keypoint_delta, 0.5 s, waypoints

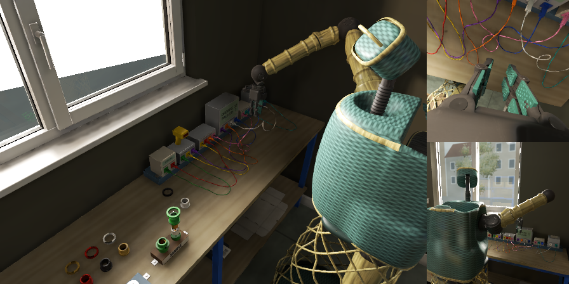R 246 906 1526, 0 100 0, 62 0 79, 30. Camera 1162, 0 59 81, 100 -1 0

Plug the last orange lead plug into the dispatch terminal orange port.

done
